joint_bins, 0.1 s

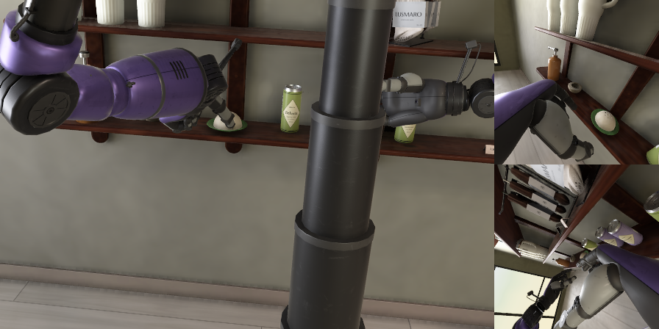R joints -43 59 -18 106 20 38 116, 356 -365 221, 23 97 8, 92 -20 -33, 168, tips 26 -18 216, 37 182 218, 7 183 219, -22 184 213, -49 181 180. L joints 24 18 -73 94 -25 -55 131, 657 -95 89, 31 -66 -68, -90 -44 1, 76, tips 26 -12 218, 26 -152 220, 11 -76 129, -17 -70 115, -37 -68 105. Torso joints 702. Camera -628 658 592, 75 -53 -40, -55 -83 5

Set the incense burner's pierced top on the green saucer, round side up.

done
